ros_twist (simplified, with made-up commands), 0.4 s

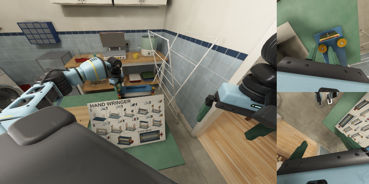R 346 -116 1193, 0 0 -100, 0 100 0, 110. L 530 424 998, -2 1 -100, 100 3 -2, 35. Base. Head 27 40. Camera 108 39 1438, 68 35 -64, 45 -89 0

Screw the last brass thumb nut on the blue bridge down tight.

right_twist: {linear: {x: 0.000, y: 0.000, z: 0.000}, angular: {x: 0.00, y: 0.00, z: 0.00}}
right_gripper: {position: 0.110}
left_twist: {linear: {x: -0.001, y: 0.000, z: -0.002}, angular: {x: 0.01, y: -0.02, z: 0.99}}
left_gripper: {position: 0.019}
cmd_vel: {linear: {x: 0.000, y: 0.000}, angular: {z: 0.000}}
head: {pan: 0.00, tilt: 0.00}
